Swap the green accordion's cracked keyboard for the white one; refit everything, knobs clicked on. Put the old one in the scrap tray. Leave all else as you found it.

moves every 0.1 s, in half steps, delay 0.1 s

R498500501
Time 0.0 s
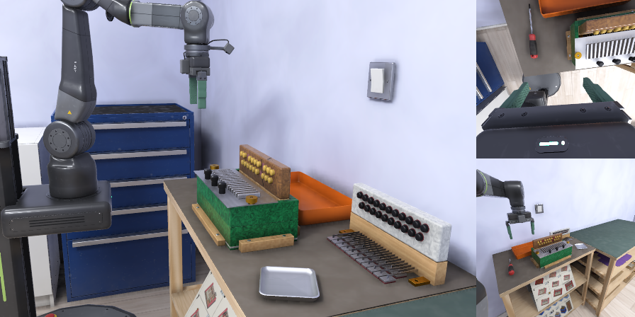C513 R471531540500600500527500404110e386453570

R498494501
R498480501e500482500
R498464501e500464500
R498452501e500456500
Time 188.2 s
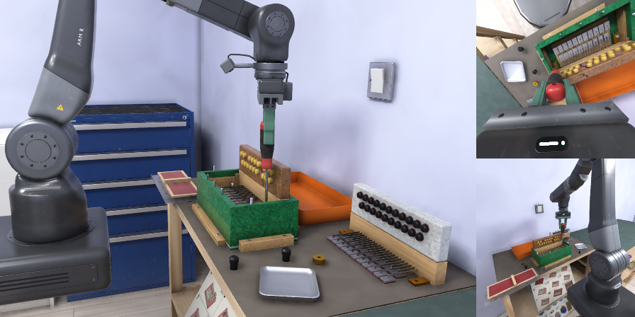C513 R514541465500600500503500600031e433439462

hold
R500496500
R497488500500508500500
R498488501500544500500
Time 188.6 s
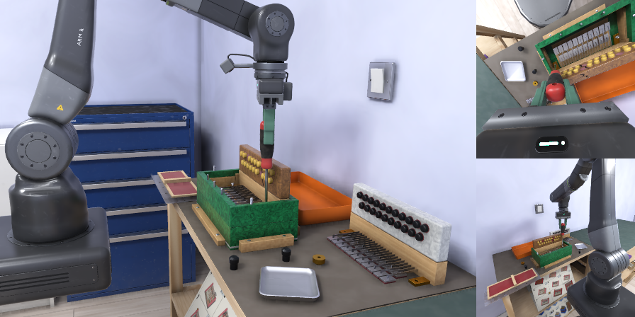C513 R514541465500600500502500600031e433439462

R500494500500584500500
R499498498500602500500
R499498498500604500500
R499498498500604500500
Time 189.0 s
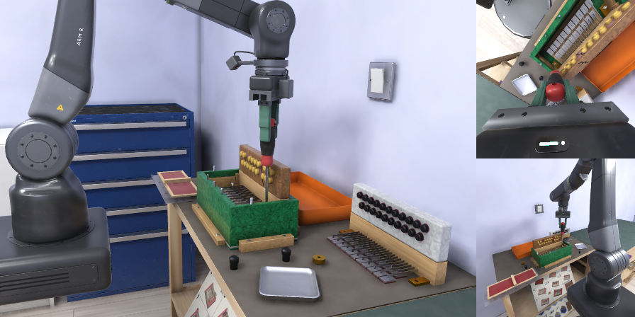C513 R514540465500600500544500590031e432438462

R497498500500606500500
R497498500500606500500
R497498500500604500500
R499500498500604500500
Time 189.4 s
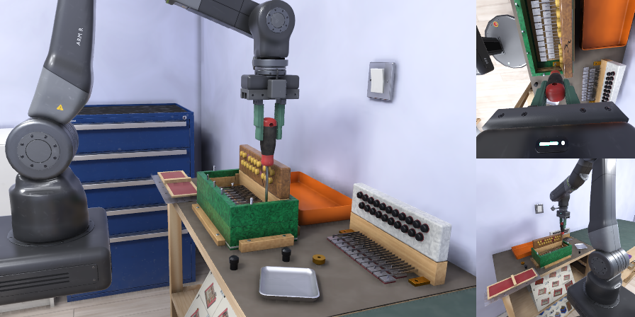C513 R514540465500600500598500521031e432438462

R499500498500606500500
R497498500500606500500
R497498500500604500500
R499498498501604502500
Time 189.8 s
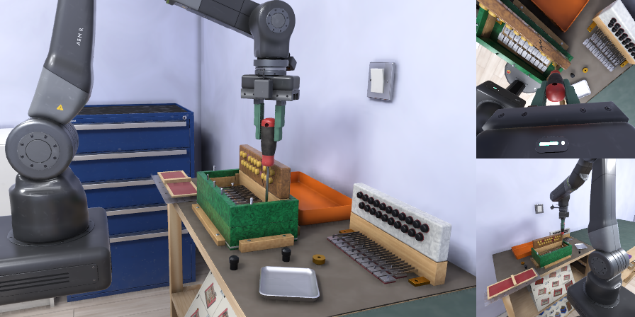C513 R514540464500600500588500453031e432438462

R500498497501606502500
R497500500500606500500
R497500500500604500500
R496498501500604500500
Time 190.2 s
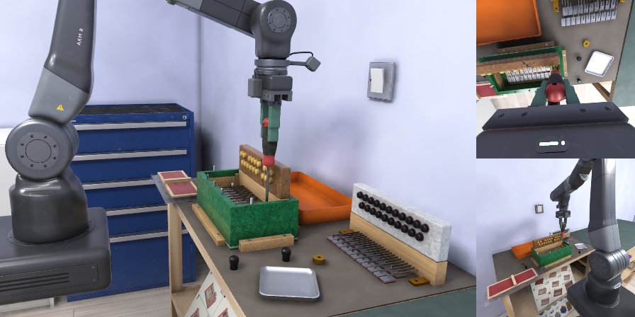C513 R514540464500600500518500402031e432438462

R497498500500606500500
R497498500500606500500
R497498500500606500500
R496498501500604500500
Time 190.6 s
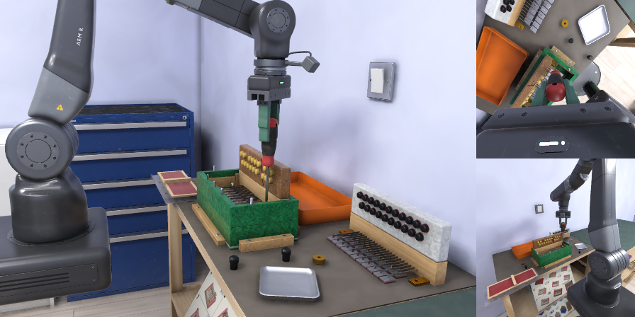C513 R514540464500600500442500419031e432438462

R497498502500604500500
R498498501500606500500
R498500501500598500500
R497508502499560498500
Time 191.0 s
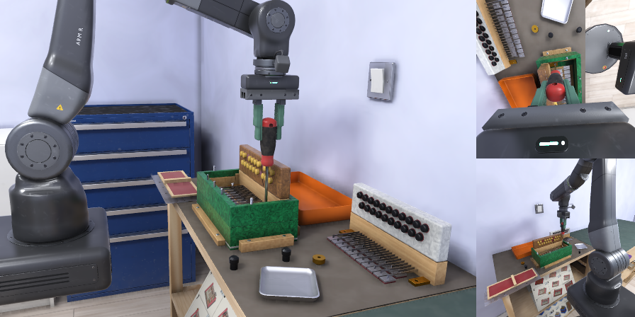C513 R514540464500600500401500485031e432438462

R496516501499514498500
R500512500500458500500
R500506497501416502500
R497506500500398500500
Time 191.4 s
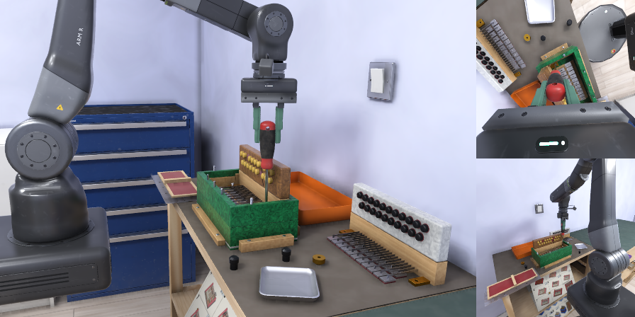C513 R514541465501600500400501498031e432438462

R497506500500394500500
R498506501498392501500
R498506501498392501500
R498506497500392500500
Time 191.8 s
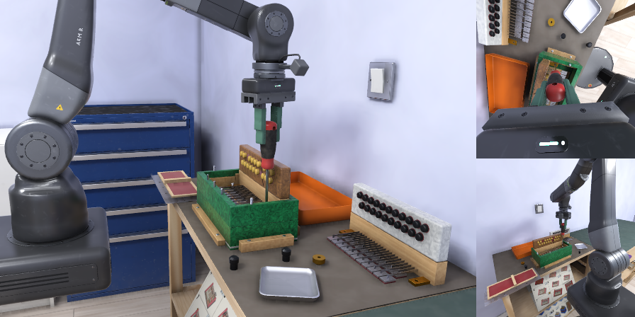C513 R514541464501600500430500428031e432438462

R500506497501392502500
R500506500498394501500
R500506500498394501500
R499506498500392500500
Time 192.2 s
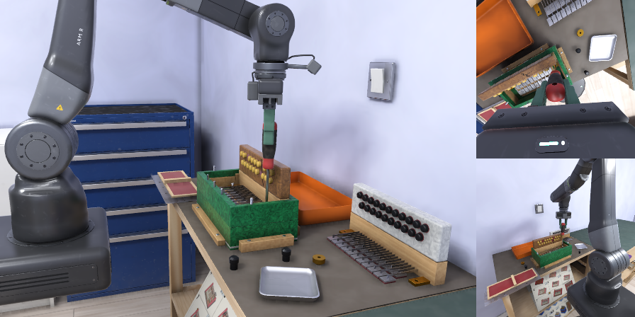C513 R514541464500600500503500400031e433438462

R499506498500392500500
R497506502497392500500
R497506502497392500500
R501506502498392501500
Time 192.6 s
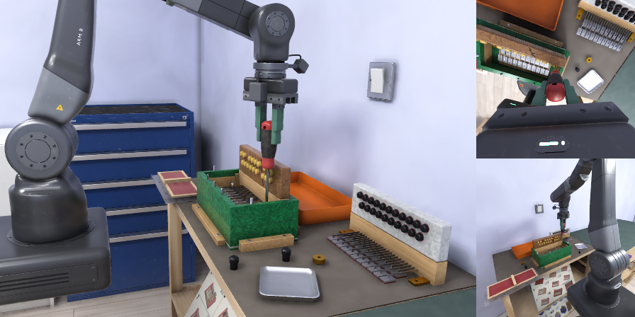C513 R514541465501600500574500433031e433438462

R500506500498394501500
R499506498500394500500
R499506498500392500500
R499506498500392500500
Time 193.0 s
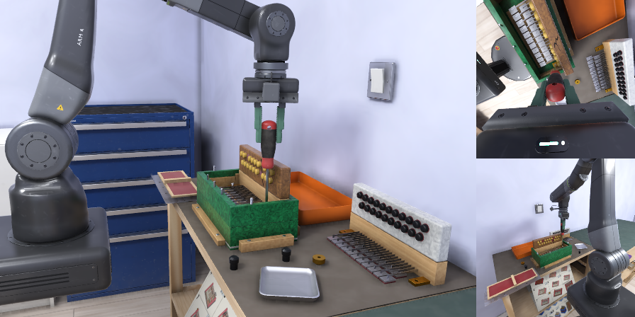C513 R514541465500600500600500497031e433439462

R496506501499392498500
R496506501499392498500
R501506502498394501500
R501506502498394501500
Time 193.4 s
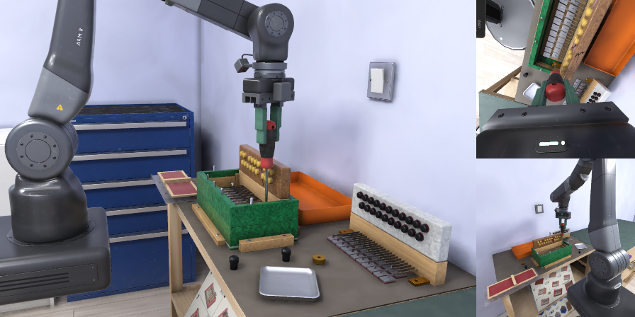C513 R514541465501600501572499570031e432438462

R497506500500400500500
R498506497502436499500
R500506500500476500500
hold
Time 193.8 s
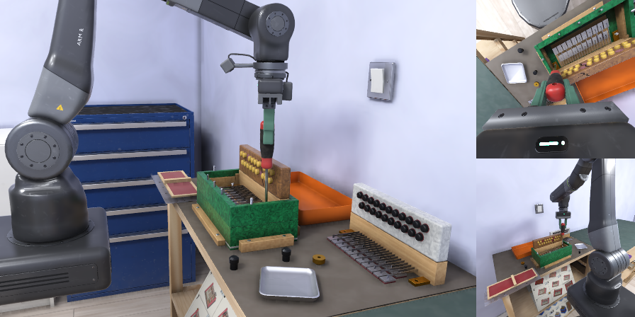C513 R514541465500600501504499600031e433439462

R498506501
R497504500
R497496500
R499488498500506500500
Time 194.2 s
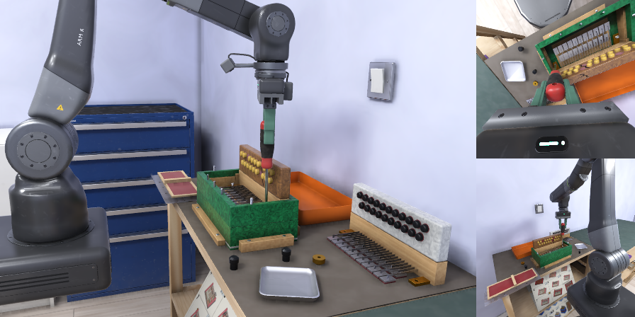C513 R514541465500600500502500600031e433439462

R500488500500544500500
R498494501500584500500
R497498500500602500500
R499498498500604500500
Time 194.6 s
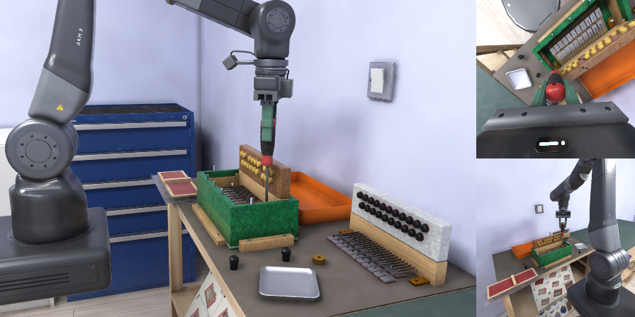C513 R514540465500600500534500594031e432438462

R499498498500604500500
R497498500500604500500
R497498500500606500500
R497498500500606500500
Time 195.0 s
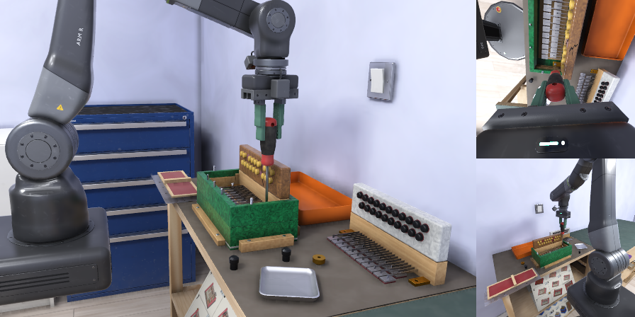C513 R514540465500600500591500541031e432438462

R499500498500604500500
R499500498500604500500
R500498497501606502500
R499498498501606502500
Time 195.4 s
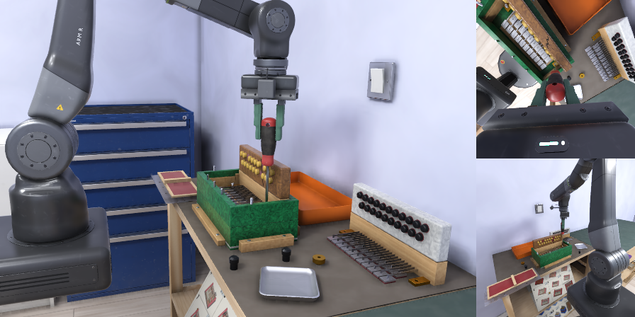C513 R514540464500600500596500472031e432438462

R496498501500606500500
R497498500500604500500
R497498500500604500500
R497500500500606500500
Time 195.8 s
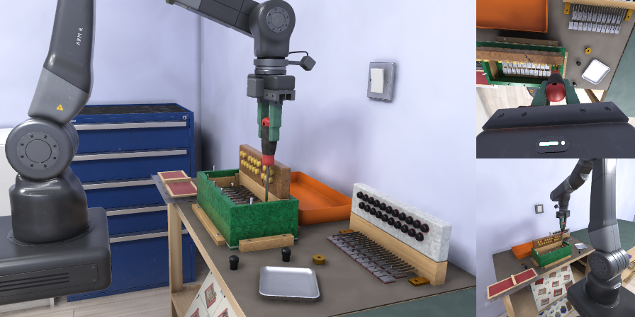C513 R514540464500600500546500411031e432438462

R496500501500606500500
R496498501500604500500
R498498501500604500500
R498498501500606500500
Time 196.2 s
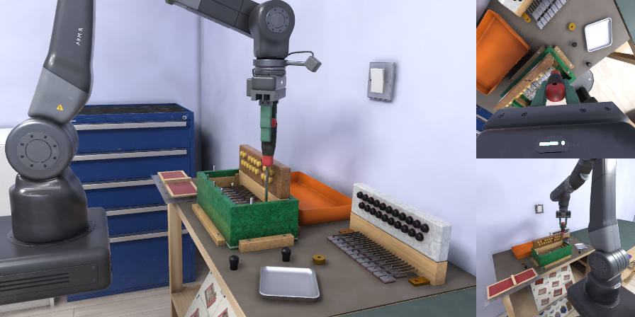C513 R514540464500600500469500405031e432438462

R498498501500606500500
R498498501500604500500
R498498501500604500500
R498500501500598500500
